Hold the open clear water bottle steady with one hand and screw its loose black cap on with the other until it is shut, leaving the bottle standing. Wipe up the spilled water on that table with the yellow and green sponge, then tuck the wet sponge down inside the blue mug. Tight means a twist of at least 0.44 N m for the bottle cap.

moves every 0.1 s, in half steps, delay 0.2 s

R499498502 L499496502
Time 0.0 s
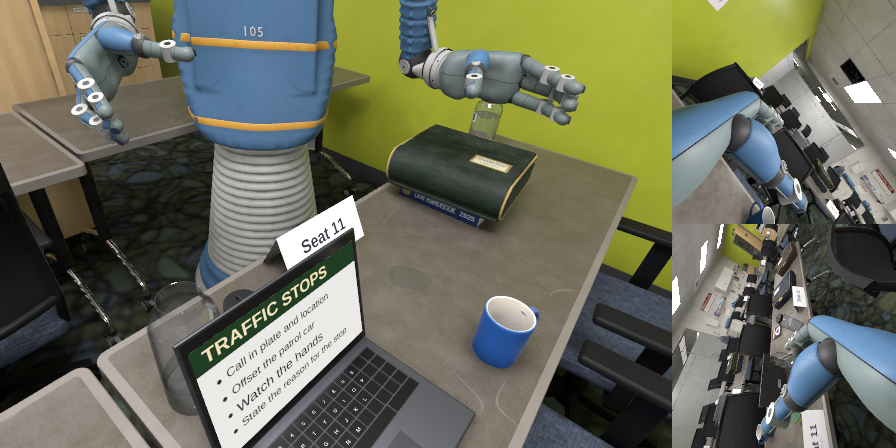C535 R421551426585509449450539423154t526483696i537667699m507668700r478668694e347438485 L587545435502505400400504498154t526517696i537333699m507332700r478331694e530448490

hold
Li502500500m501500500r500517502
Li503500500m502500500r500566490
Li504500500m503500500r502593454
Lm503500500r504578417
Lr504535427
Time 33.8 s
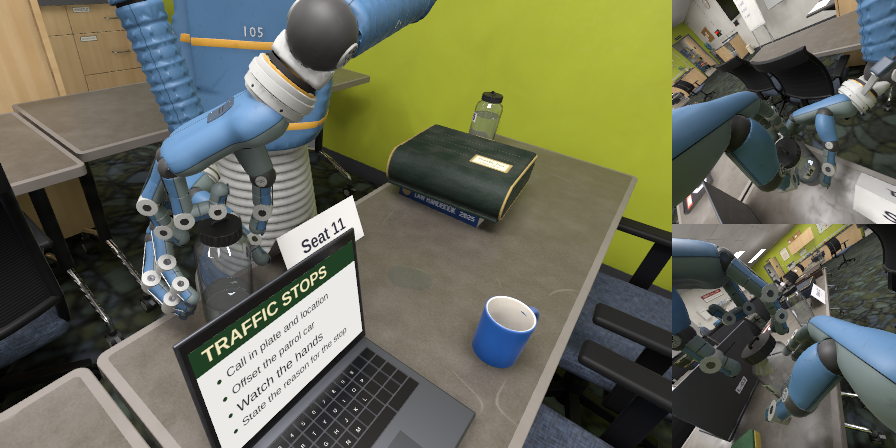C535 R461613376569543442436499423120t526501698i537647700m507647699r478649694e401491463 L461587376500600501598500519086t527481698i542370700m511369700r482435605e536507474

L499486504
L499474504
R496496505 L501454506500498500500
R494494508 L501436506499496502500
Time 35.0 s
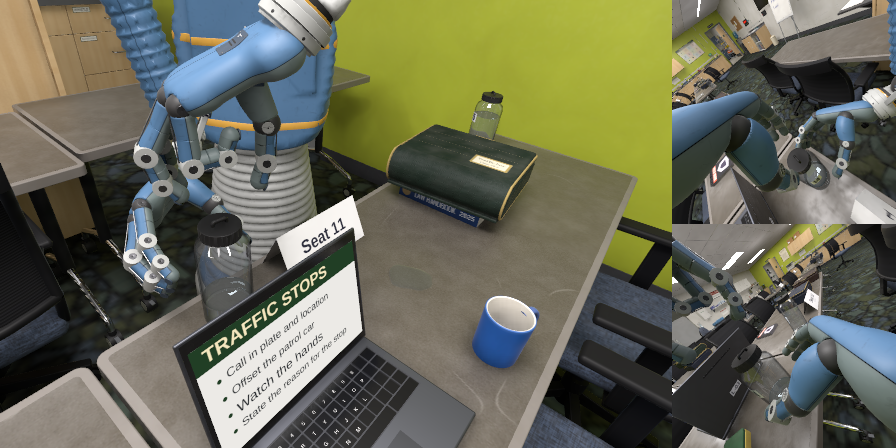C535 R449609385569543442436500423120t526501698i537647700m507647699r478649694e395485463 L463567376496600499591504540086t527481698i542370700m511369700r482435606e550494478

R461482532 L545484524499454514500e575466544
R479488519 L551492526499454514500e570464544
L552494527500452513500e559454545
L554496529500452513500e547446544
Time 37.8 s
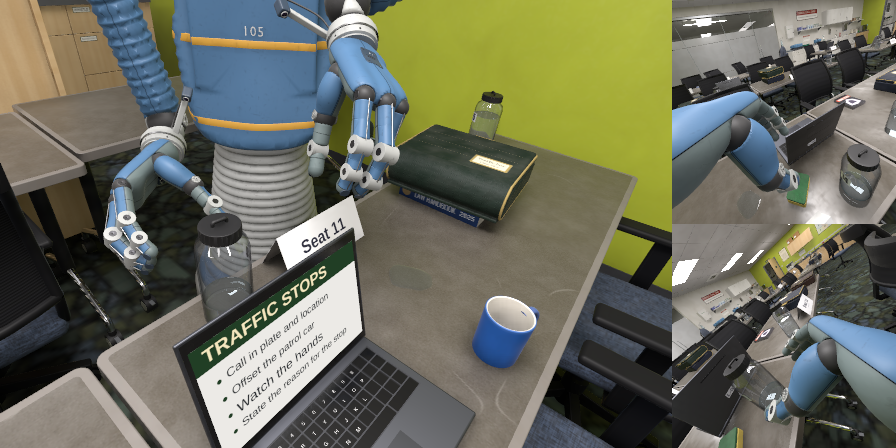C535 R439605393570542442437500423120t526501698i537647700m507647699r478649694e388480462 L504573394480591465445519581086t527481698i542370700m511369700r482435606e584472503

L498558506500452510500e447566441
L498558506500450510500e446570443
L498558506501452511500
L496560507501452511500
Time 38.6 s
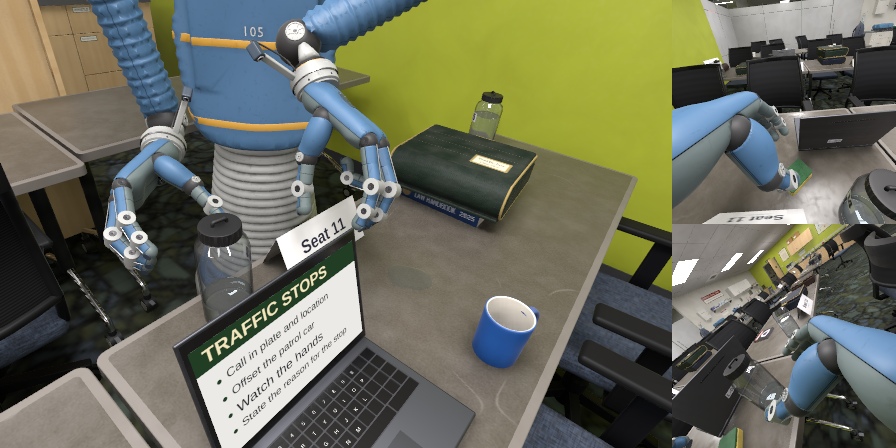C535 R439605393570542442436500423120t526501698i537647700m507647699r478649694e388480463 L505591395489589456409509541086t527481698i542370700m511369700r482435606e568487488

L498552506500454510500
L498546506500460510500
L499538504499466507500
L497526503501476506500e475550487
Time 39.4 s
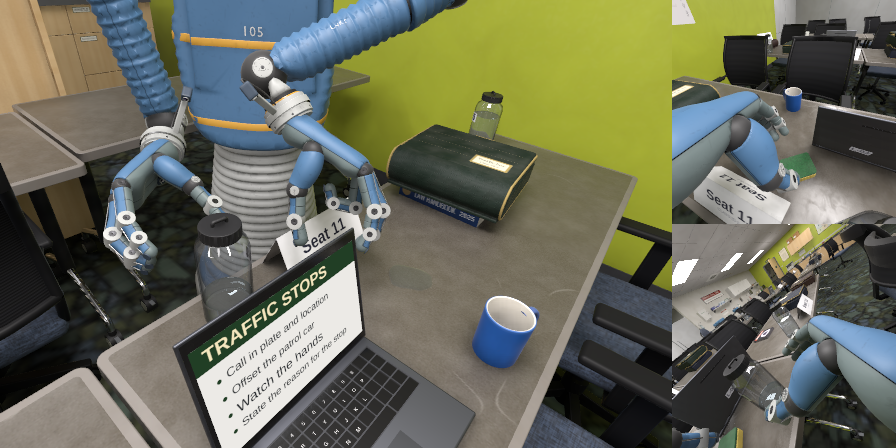C535 R439606393570542442437500423120t526501698i537647700m507647699r478649694e388480463 L505605396499588453400500501086t527481698i542370700m511369700r482435606e555503479

hold
hold
R499496502
hold
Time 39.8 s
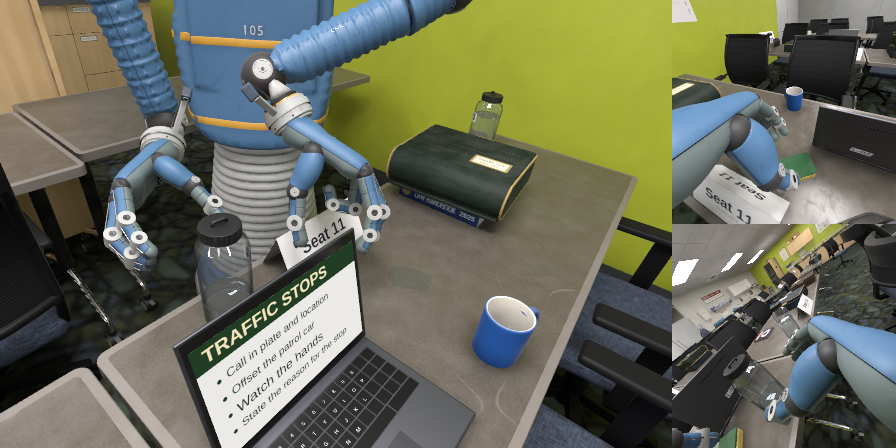C535 R439606393570542442437500423120t526501698i537647700m507647699r478649694e388480462 L505605396499588453400499500086t527481698i542370700m511369700r482435606e555505479

R497496500 L499496502
L497496500
hold
hold
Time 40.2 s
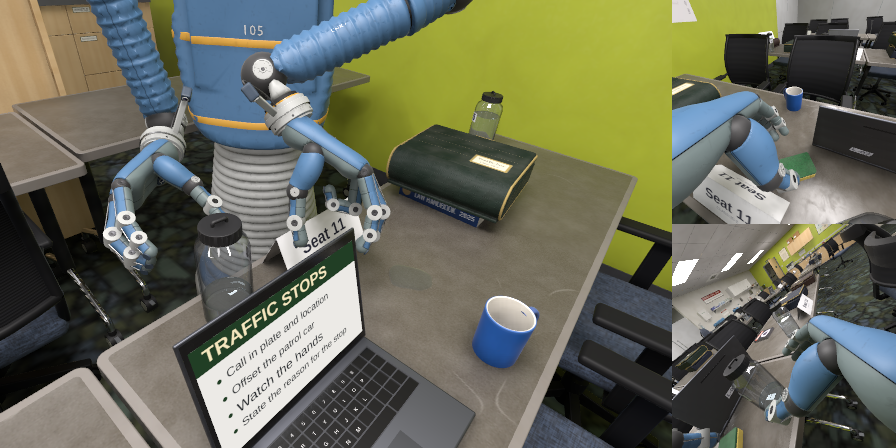C535 R439605393570542442437500423120t526501698i537647700m507647699r478649694e388480462 L505605396499588453400499501086t527481698i542370700m511369700r482435606e555505480

hold
hold
L500510500
L498526496
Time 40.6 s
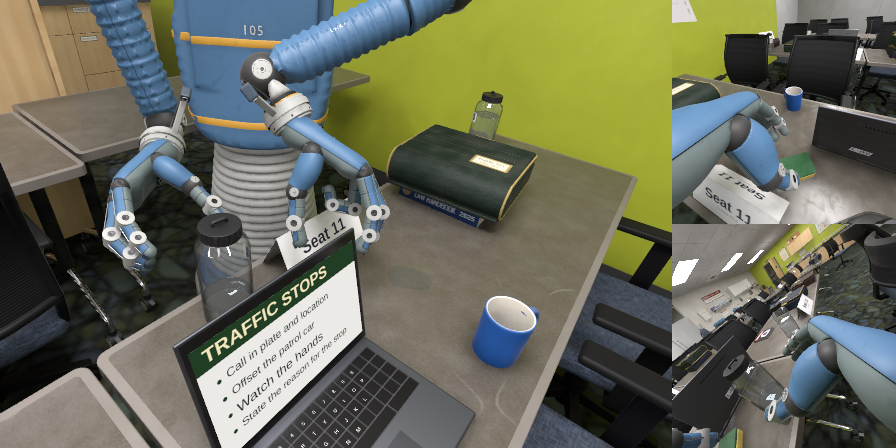C535 R439605393570542442437500423120t526501698i537647700m507647699r478649694e388480462 L505605395499588453400499501086t527481698i542370700m511369700r482435606e555505479

L499554489501498498500e472546490
L498576483e463566488
L500584482500496497500e462574490
L498580483e467570493
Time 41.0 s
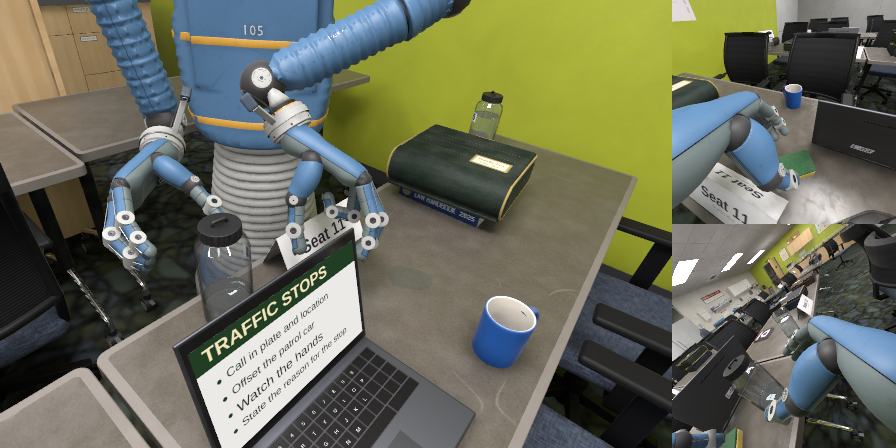C535 R439605393570542442436500423120t526501698i537647700m507647699r478649694e388480462 L505610394500588453400500500086t527481698i542370700m511369700r482435606e554507479

L499568489e473560496
L498558493e480548499
L498544496e484536500
L498530499e487528500
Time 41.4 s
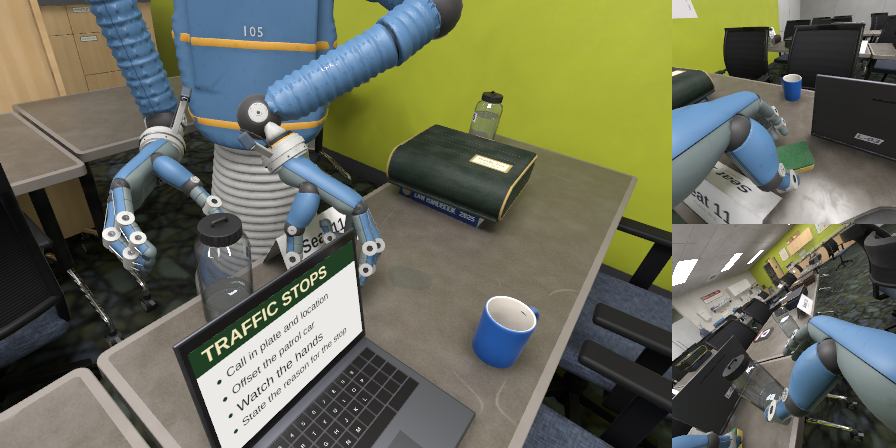C535 R439605393570542442436500423120t526501698i537647700m507647699r478649694e388480462 L505623391501589454400501499086t527481698i542370700m511369700r482435606e549517478

L500516500
hold
hold
hold
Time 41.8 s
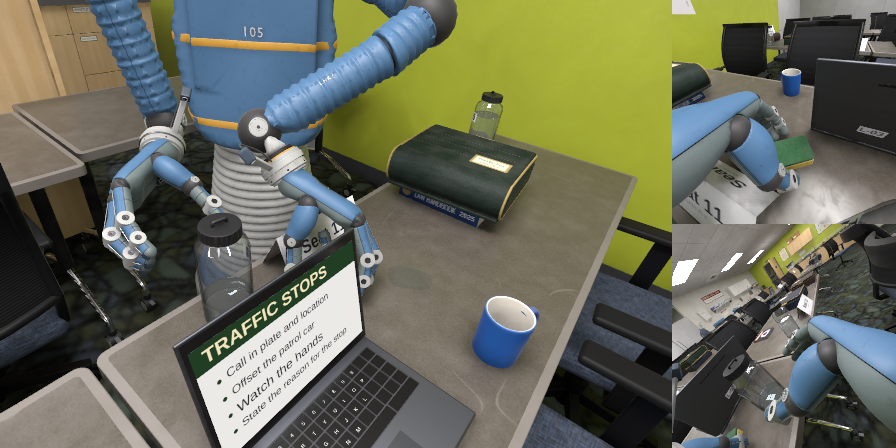C535 R439605393570542442437500423120t526501698i537647700m507647699r478649694e388480463 L505628391501588453400501499086t527481698i542370700m511369700r482435606e547521478

Lt500496500i500504500m500504500
Lt500488500i500512500m500512500
Li500512500m500512500
Lt500489500i500512500m500512500
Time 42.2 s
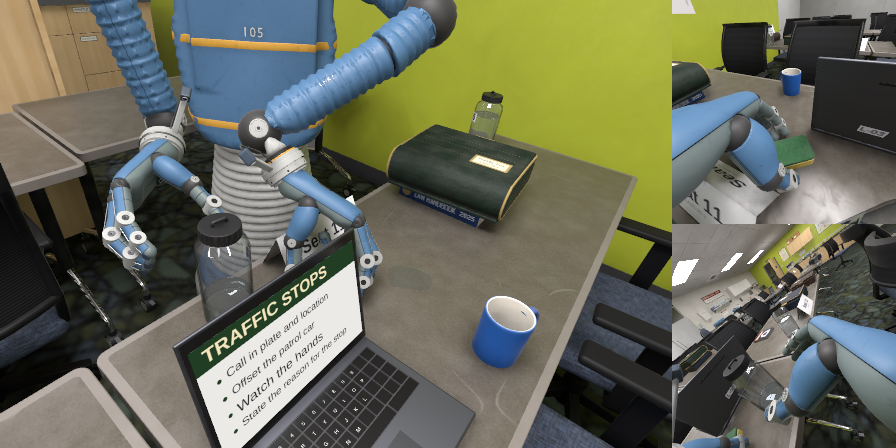C535 R439605393570542442437500423120t526501698i537647700m507647699r478649694e388480463 L505629391501588453400501499082t527479698i542372700m511371700r482435606e547522478

Lt500491500i500512500m500512500
Lt499491500i500505500m500505500
Lt499491500i500506500m500506500
Lt500498499i500503499m500503499
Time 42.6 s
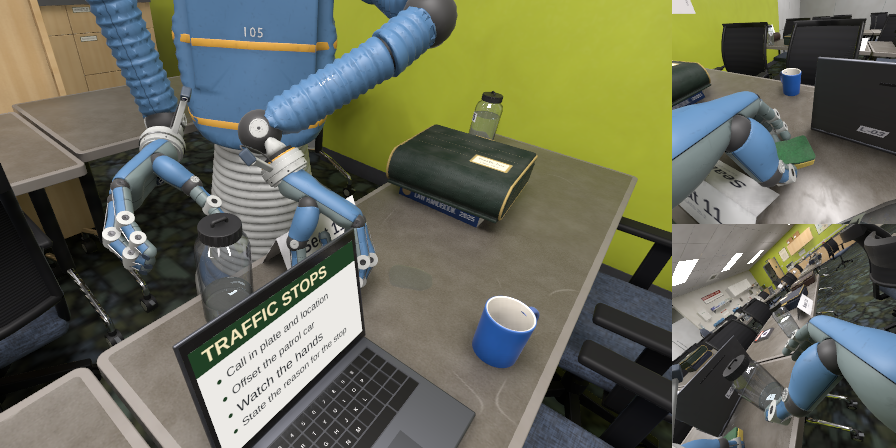C535 R439605393570542442437500423120t526501698i537647700m507647699r478649694e388480463 L505629391501588453400501499055t527467698i542387700m511386700r482435606e548522478

Lt500494498i499506499m500507498r500500496
Lt501489498i499508499m500509498r500500495
Lr500500495
Lr500500495
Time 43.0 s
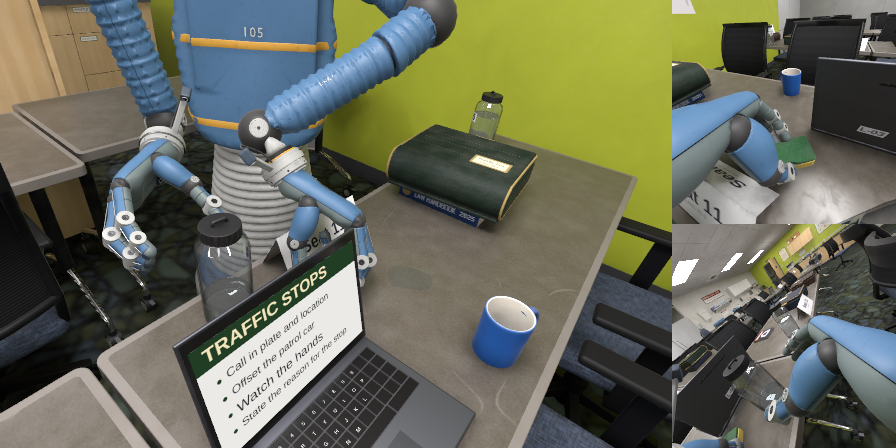C535 R439605393570542442437500423120t526501698i537647700m507647699r478649694e388480463 L505629391501588453400501499049t527465698i542391699m511389699r482435604e548522478

Lt500491498i500505499m500506498r500500495
Lm500505499r500499495
Lt500495499i500503499m500504499r500499496
Lt499498500i500502500m500503500r500499496
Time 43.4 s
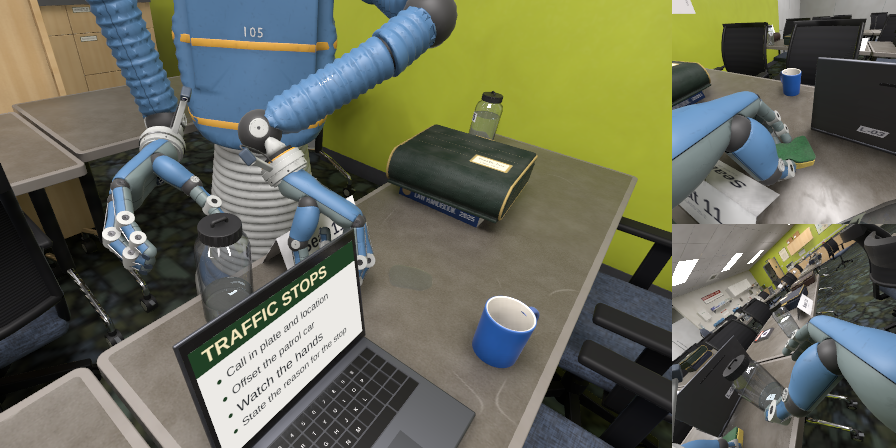C535 R439605393570542442437500423120t526501698i537647700m507647699r478649694e388480463 L505629391501588453400501499039t527459697i542395699m511394699r482435598e548522478

Lt499499500i500501500m500502500r500499497
L499494502t499499500r500499500
L499488504r500500503
L504478508500502500500t500498500r500501505
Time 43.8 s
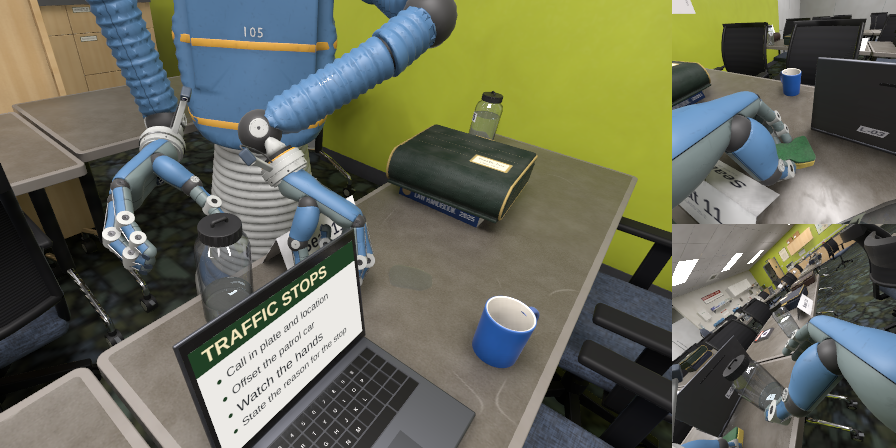C535 R439605393570542442437500423120t526501698i537647700m507647699r478649694e388480463 L505629391501588453400501499041t527461698i542395700m511393700r482433593e548522478

L511470514500506500500i500501500r500501505
L528466523500510500500t500497500r500501505
L546466532500518500500r500501504e571474524
L566474539500524500500m500502500r500500503e596470537
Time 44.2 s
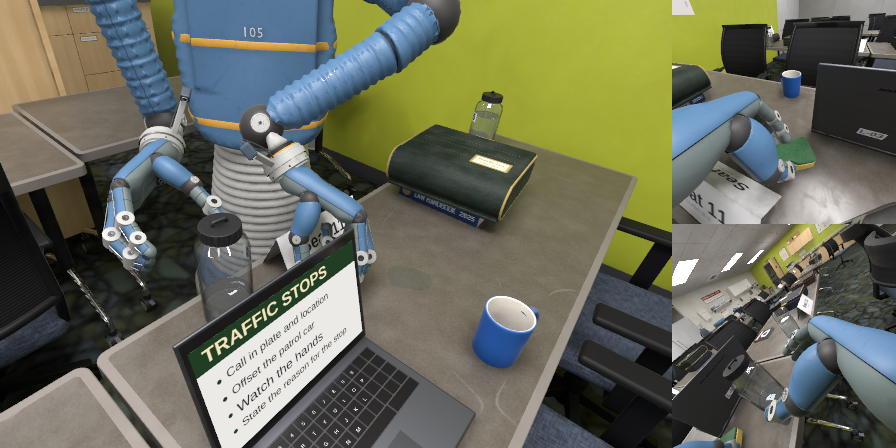C535 R439605393570542443437500423120t526501698i537647700m507647699r478649694e388480463 L506626392501588453400501500044t527463698i542395700m511393700r482434599e549520478

L583484547502532501500r500500502e619472554
L597494551502536501500t500496499r500500502e633468568
L602500555502538501500e636472580
L604500556500538500500e632474588
